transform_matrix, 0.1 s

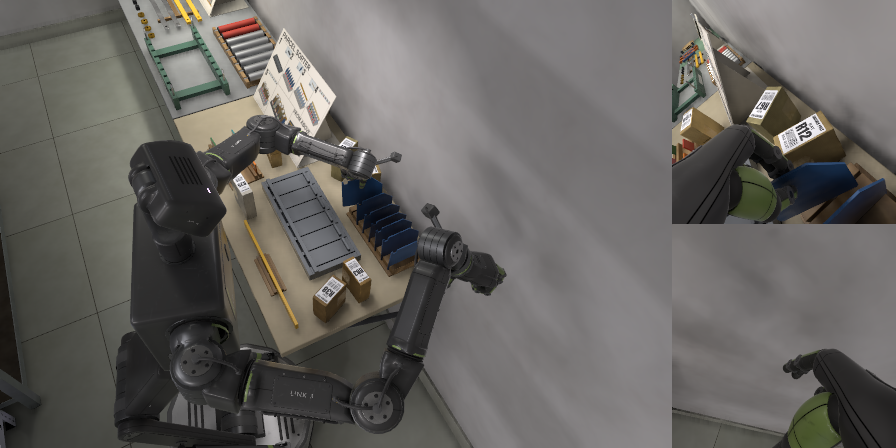R 603 -116 375, 0 0 -100, 100 0 0, 96, tips 15 -12 123, 23 106 124, 6 106 125, -10 40 66, -21 39 60. L 504 402 138, 11 -2 -99, 6 -100 3, 0, tips 15 -40 124, 24 -53 126, 7 -54 125, -10 -40 62, -21 -40 56. Base. Camera 201 -584 1326, 13 58 -81, 98 -21 1
right matrix: -0.001 1.000 -0.004 0.603 1.000 0.001 -0.001 -0.116 -0.001 -0.004 -1.000 0.375; gripper: 0.096; thumb: 0.015 -0.012 0.123; index: 0.023 0.106 0.124; middle: 0.006 0.106 0.125; ring: -0.010 0.040 0.066; little: -0.021 0.039 0.060
left matrix: 0.992 0.061 0.111 0.504 0.064 -0.998 -0.023 0.402 0.109 0.030 -0.994 0.138; gripper: 0.000; thumb: 0.015 -0.040 0.124; index: 0.024 -0.053 0.126; middle: 0.007 -0.054 0.125; ring: -0.010 -0.040 0.062; little: -0.021 -0.040 0.056
base: 0.000 0.000 0.000

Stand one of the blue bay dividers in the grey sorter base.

right matrix: -0.001 1.000 -0.002 0.602 1.000 0.001 -0.001 -0.116 -0.001 -0.002 -1.000 0.376; ring: -0.010 0.041 0.066; little: -0.021 0.039 0.059
left matrix: 0.973 -0.213 0.090 0.469 -0.211 -0.977 -0.037 0.406 0.095 0.017 -0.995 0.148; thumb: 0.016 -0.048 0.121; index: 0.023 -0.048 0.124; middle: 0.006 -0.051 0.124; ring: -0.010 -0.040 0.060; little: -0.021 -0.040 0.054
